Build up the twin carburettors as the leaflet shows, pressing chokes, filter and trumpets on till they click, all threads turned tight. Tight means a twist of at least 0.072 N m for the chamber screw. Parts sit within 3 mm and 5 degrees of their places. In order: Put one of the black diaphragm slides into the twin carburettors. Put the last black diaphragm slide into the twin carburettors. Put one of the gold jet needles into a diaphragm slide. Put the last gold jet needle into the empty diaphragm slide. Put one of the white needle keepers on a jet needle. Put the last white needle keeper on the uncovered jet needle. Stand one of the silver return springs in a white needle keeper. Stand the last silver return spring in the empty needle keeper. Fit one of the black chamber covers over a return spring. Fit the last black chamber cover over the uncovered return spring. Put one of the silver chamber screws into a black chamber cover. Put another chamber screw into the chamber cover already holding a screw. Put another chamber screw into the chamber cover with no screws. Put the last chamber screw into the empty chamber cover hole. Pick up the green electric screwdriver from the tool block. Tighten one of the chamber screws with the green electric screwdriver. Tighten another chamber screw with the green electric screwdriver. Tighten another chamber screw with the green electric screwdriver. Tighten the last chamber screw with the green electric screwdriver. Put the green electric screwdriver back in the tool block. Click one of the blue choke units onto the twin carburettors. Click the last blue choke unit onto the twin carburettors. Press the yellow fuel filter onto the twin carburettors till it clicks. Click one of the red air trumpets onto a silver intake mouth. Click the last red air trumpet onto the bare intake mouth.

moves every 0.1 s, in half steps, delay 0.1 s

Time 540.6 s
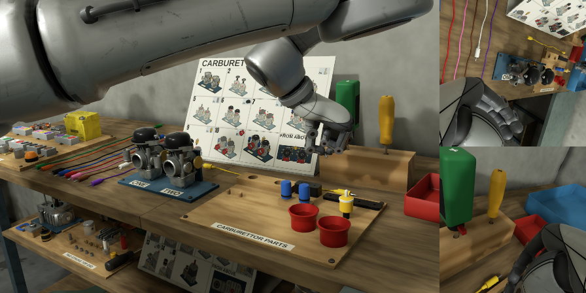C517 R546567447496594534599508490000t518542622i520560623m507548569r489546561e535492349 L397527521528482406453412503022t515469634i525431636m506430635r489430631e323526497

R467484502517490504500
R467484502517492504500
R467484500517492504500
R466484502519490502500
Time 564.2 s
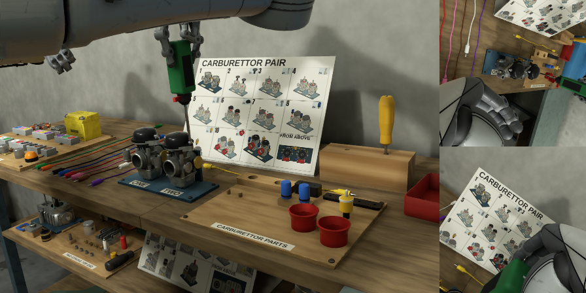C517 R479518472500600500562500579035t514522634i525573635m506573635r489547560e520489389 L397509521528482406453412503022t515469634i525431636m506430635r489430631e323509497

Rt502548480
R501510496t502548480
Rt502548480
Rt502548480
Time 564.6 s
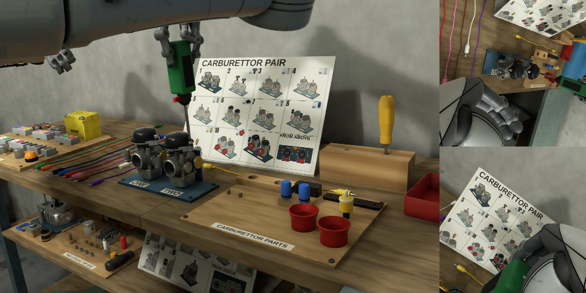C517 R479518472500600500562500579035t514522634i525573635m506573635r489547560e520489389 L397509521528482406453412503022t515469634i525431636m506430635r489430631e324509497

R501510498t502548480
Rt502548480
R501512496t502548480
Rt501548480
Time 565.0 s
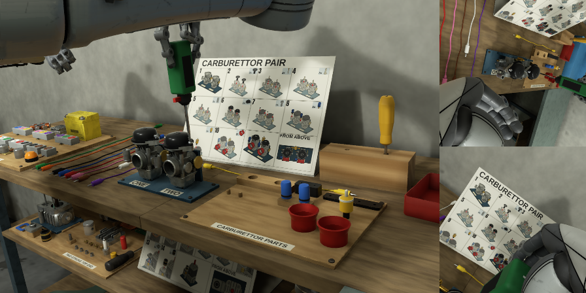C517 R479518473500600500562500579035t514522634i525573635m506573635r489547560e520489389 L397509521528482406453412503022t515469634i525431636m506430635r489430631e324509497

R503510495t501548480
Rt501548480
R501510498t501548480
Rt501548480
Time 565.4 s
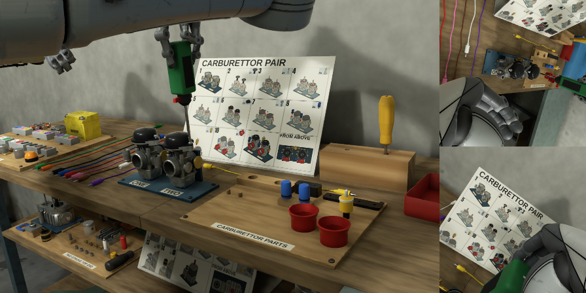C517 R479519473500600500562500579035t514522634i526573635m506573635r489547560e520489389 L397510521528482406453412503022t515469634i525431636m506430635r489430631e324509497

Rt501548480
Rt501548480
Rt501548480
Rt501548480
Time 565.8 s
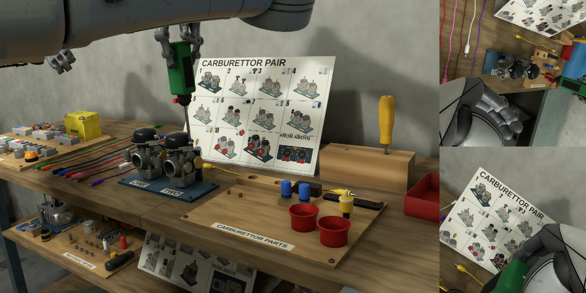C517 R479519473500600500561500579035t514522634i526573635m507574635r489547560e520489389 L397509521528482406453412503022t515469634i525431636m506430635r489430631e324509497

Rt501548480
Rt501548480
R502510493t501548480i496475491
Rt500548480
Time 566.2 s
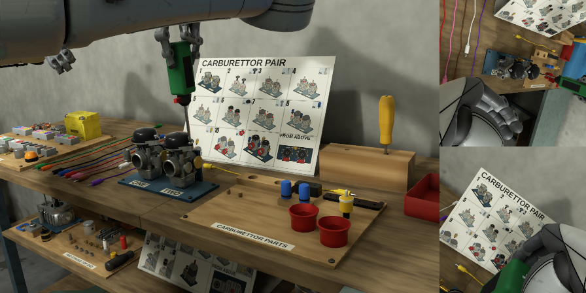C517 R479519473500600500560500580035t514522634i526573635m507574635r489547560e520490389 L397510521528482406453412503022t515469634i525431636m506430635r489430631e323509497

Rt500548480
Rt500548480
Rt500548480
Rt500548480
Rt500548480
R501508498t500548480
Rt500548480
R501510496t500548479i497476491
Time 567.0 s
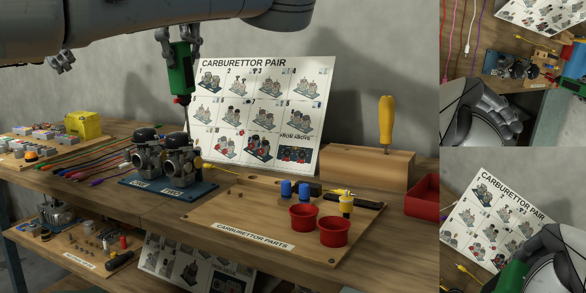C517 R479519472500600500560500580035t514522634i527573635m507574635r489547560e520490389 L397509521528482406453412503022t515469634i525431636m506430635r489430631e324509497

Rt500548479
Rt500548479
R501508498t500548480
Rt500549480
R501510496t500549480
Rt500549480
Rt500549480
Rt500549480
Rt500549480
Rt500549480
R501508498t500549480
Rt500549480m499477490
Rt500549480
Rt500549480
Rt500549480
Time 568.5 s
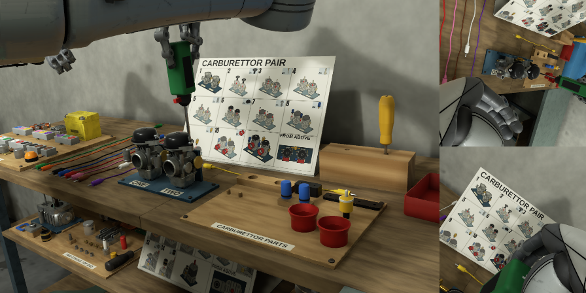C517 R479519473500600500561500579035t514521634i527572635m508573635r489547560e520489389 L397509521528482406453412503022t515469634i525431636m506430635r489430631e324509497

R501506496500500500500t500549480
R501502496500494500500t500549480
R501496496500492500500t501548480
R501494496500494500500t501549480
R501490496500496500500t501549480
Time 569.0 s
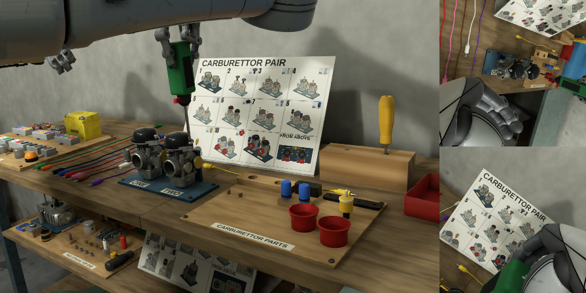C517 R479519473500600500558500581035t514521634i527572635m508573635r489547560e521489388 L397510521528482406453412503022t515469634i525431636m506430635r489430631e323509497

R501486496500496500500t501549480
R498478499t501549480
R494466501t501548480
R482464511500502502500t501548480
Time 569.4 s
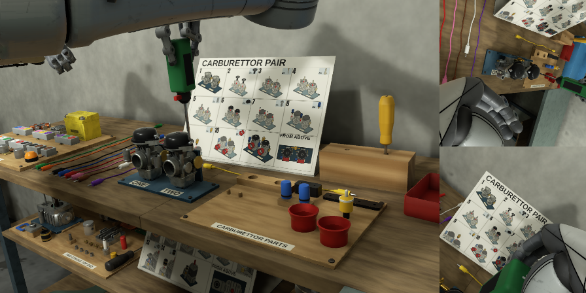C517 R479516473500600500556500583035t514522634i527572635m508573635r489547560e521487389 L397509521528482406453412503022t515469634i525431636m506430635r489430631e323509497

R461478526500506500500t501549480
R444490539500508500500t501549480
R438496542500508500500t501549480
R450504533502508500500t501548480e459486543
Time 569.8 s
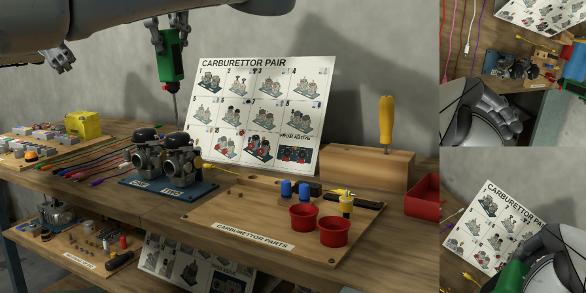C517 R472512478500600500559500581035t514522634i527572635m508573635r489547560e515484396 L397509521528482406453412503022t515469634i525431636m506430635r489430631e323509497

R472512519t501548480e475486525
R489516505t501548480e492498508
Rt501549480
R499500496t501549480
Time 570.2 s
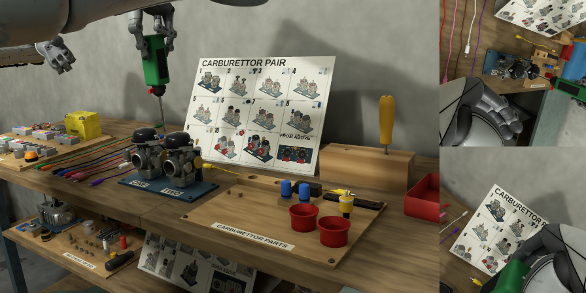C517 R464515484500600500561500579035t514521634i527572635m508573635r489547560e509481402 L397509521528482406453412503022t515469634i525431636m506430635r489430631e323509497

Rt502549480
Rt502548480
Rt502548480
Rt502549480
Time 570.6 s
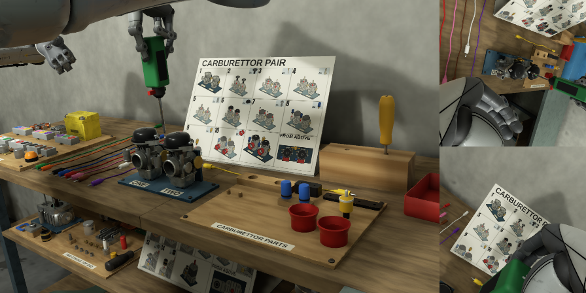C517 R464515484500600500561500579035t514521634i527572635m508573635r489547560e509481402 L397510521528482406453412503022t515469634i525431636m506430635r489430631e323509497

Rt502549480
R501496496t502549480
R501496496t502548480
Rt502548480
Rt502549480
Rt502549480
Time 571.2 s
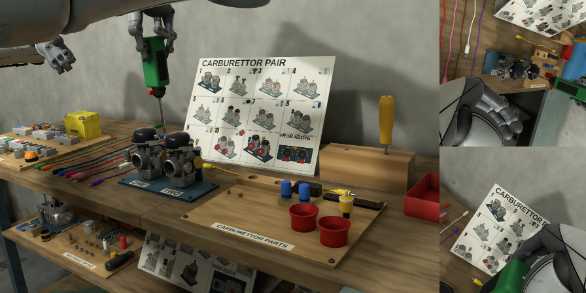C517 R464515484500600500561500579035t514522634i527572635m508573635r489547560e509481402 L397510521528482406453412503022t515469634i525431636m506430635r489430631e323509497

R501498496t502549480
R502502493t502549480
R502506493t502549480
R501508496t502549480
R499508496t502549480
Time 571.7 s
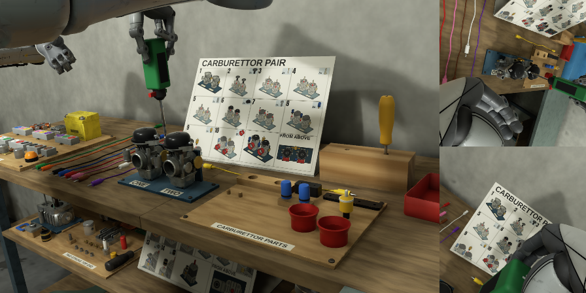C517 R465517484500600500561500579035t514522634i527572635m508573635r489547560e510482402 L397510521528482406453412503022t515469634i525431636m506430635r489430631e323509497

R499510496t502549480
R501510496t502549480
R501512496t503549480
Rt503549480
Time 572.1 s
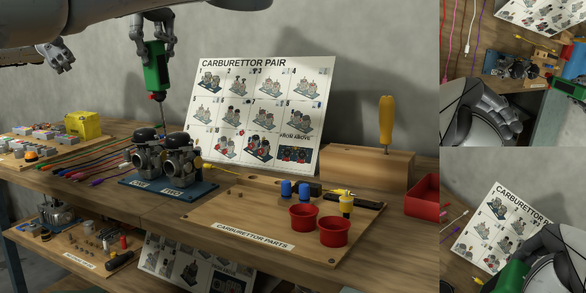C517 R464518484500600501561499579035t514522634i527572635m508573635r489547560e510483402 L397509521528482406453412503022t515469634i525431636m506430635r489430631e323509497

Rt503549480
Rt503549480
R501510498t503549480
Rt503549480
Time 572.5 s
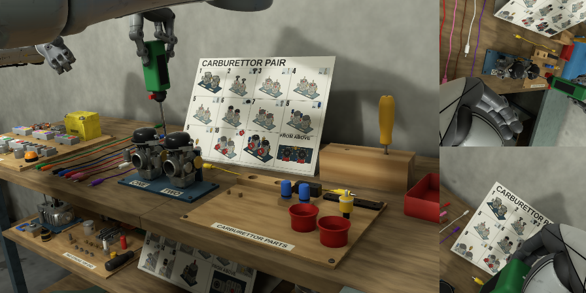C517 R464518484500600501561499579035t514522634i527572635m508573635r489547560e510483402 L397510521528482406453412503022t515469634i525431636m506430635r489430631e324509497

Rt503549480
Rt503549480
Rt503549480
Rt503549480
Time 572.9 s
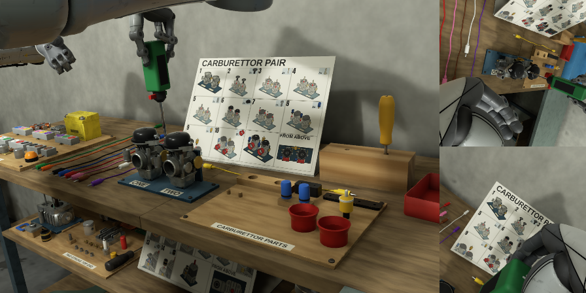C517 R464518484500600501561499579035t514522634i527572635m508573635r489547560e509483402 L397509521528482406453412503022t515469634i525431636m506430635r489430631e323509497

Rt503549480
Rt503549480
Rt503549480
Rt503549480
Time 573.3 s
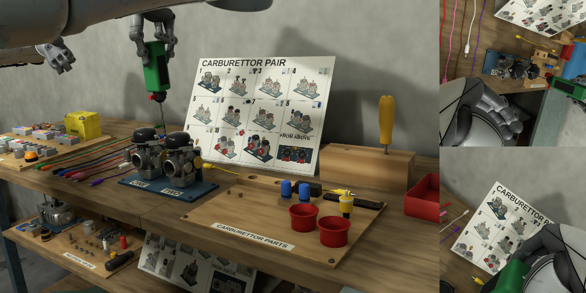C517 R464518484500600501561499579035t514522634i527572635m508573635r489547560e509483402 L397509521528482406453412503022t515469634i525431636m506430635r489430631e323509497

Rt503549480
Rt503549480
Rt504549480
R501508496t504549480
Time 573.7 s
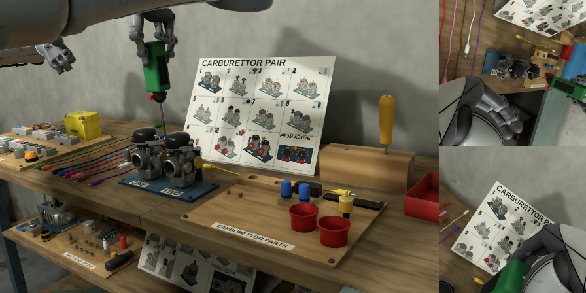C517 R464518484500600501561499579035t514522634i527572635m508573635r489547560e509483402 L397509521528482406453412503022t515469634i525431636m506430635r489430631e323509497

R501510496t504549480
Rt504549480
Rt504549480
Rt504549480
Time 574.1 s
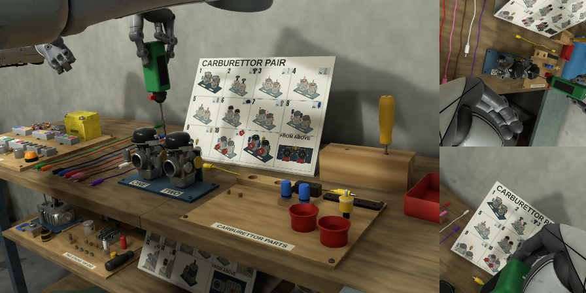C517 R464518484500600501561499579035t514522634i527572635m508573635r489547560e510483402 L397509521528482406453412503022t515469634i525431636m506430635r489430631e323509497

Rt504549480
Rt504549480
Rt504549480
Rt504549480
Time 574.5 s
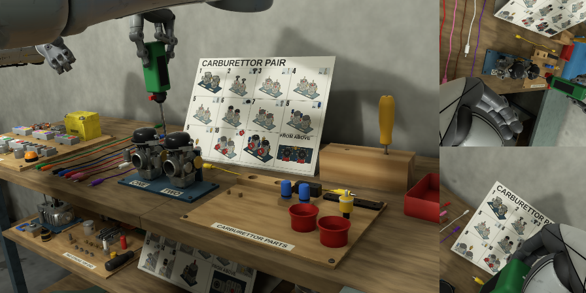C517 R464518484500600501561499579035t514522634i527572635m508573635r489547560e510483402 L397509521528482406453412503022t515469634i525431636m506430635r489430631e323509497

Rt504549480
R503510495t504549480
Rt504549480m497476489
Rt504549480
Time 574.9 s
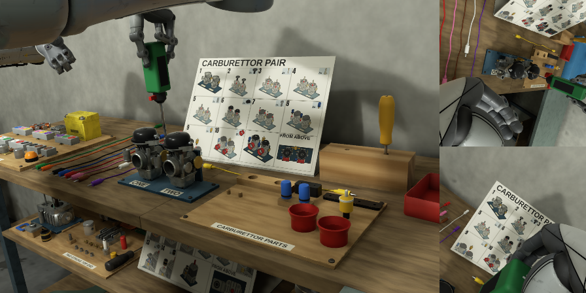C517 R464518484500600501561499579035t514522634i527572635m508573635r489547560e510483402 L397509521528482406453412503022t515469634i525431636m506430635r489430631e323509497

Rt504549480
R500508498t504549480
Rt504549480
Rt504549480i496475491
